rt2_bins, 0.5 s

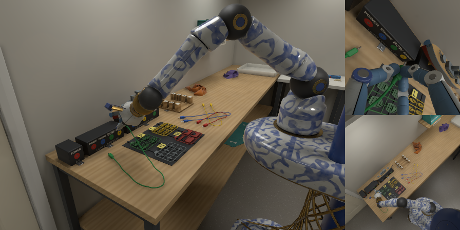R 647 301 138, 77 -21 -61, 7 -91 40, 6, tips 0 -14 145, 4 2 144, -12 8 146. Base. Camera 51 842 514, 50 -76 -41, -84 -55 0

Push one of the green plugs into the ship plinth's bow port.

0 127 65 218 127 124 142 255 128 130 127 127 128 128 129 127 127 128 128 128
